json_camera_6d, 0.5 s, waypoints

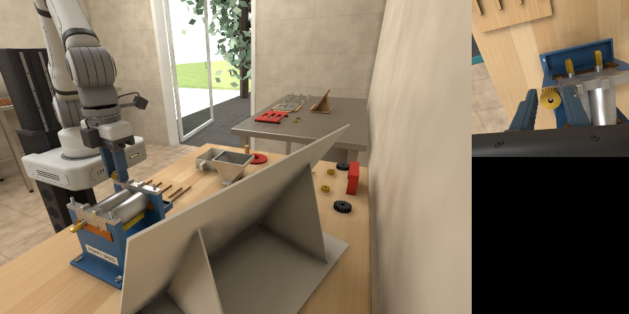R -265 37 552, 2 92 40, 83 21 -51, 32. Base. Camera 1245, -2 -92 -39
{"arm": {"position": [-0.265, 0.037, 0.552], "rotation": [0.552, -0.346, 0.759, 0.834, 0.205, -0.513], "gripper": 0.032}, "base": [0.000, 0.000, 0.000]}

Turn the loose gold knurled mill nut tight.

{"arm": {"position": [-0.265, 0.037, 0.553], "rotation": [-0.414, -0.356, 0.838, 0.910, -0.182, 0.372], "gripper": 0.000}, "base": [0.000, 0.000, 0.000]}
